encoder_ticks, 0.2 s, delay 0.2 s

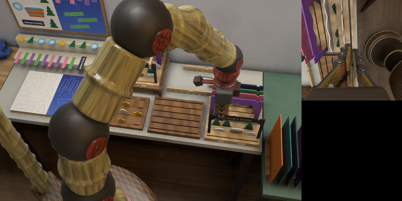R joints 3 9 31 102 -2 36 56, 536 -30 171, 2 -3 -100, -83 -55 0, 2. Torso joints 254. Base. Camera -62 -368 1172, 39 45 -81, 70 -71 -6
2078,2145,2404,3211,2021,2462,2683,2,254,0,0,2048

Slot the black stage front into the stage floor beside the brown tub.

2078,2151,2415,3214,2013,2435,2690,0,254,0,0,2048
